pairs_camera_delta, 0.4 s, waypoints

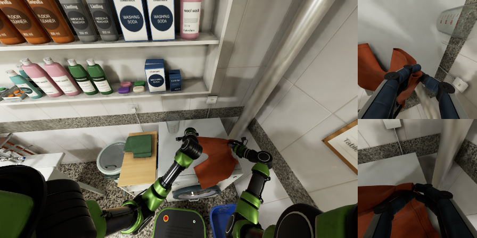R 383 167 843, 3 -20 98, 100 6 -2, 0, tips 0 -9 143, 12 2 146, -12 2 145. L 87 119 761, 18 24 95, -14 -95 27, 0, tips 0 1 144, 12 -1 147, -12 -6 147. Base. Head 5 48. Camera 1734, 0 -67 -74

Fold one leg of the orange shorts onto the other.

R: position x=-2 y=-12 z=+46 rotation rx=-5.4 ry=-1.6 rz=-1.7 thumb thumb_x=+0 thumb_y=+27 thumb_z=-16 index index_x=+0 index_y=-23 index_z=-15 middle middle_x=+0 middle_y=-21 middle_z=-13 | L: position x=-4 y=-14 z=+50 rotation rx=-0.9 ry=-1.5 rz=+2.0 grip=+1 thumb thumb_x=+0 thumb_y=-28 thumb_z=-20 index index_x=+0 index_y=+26 index_z=-16 middle middle_x=+0 middle_y=+27 middle_z=-16 | base forward=+0 left=+0 turn_left=+0.0
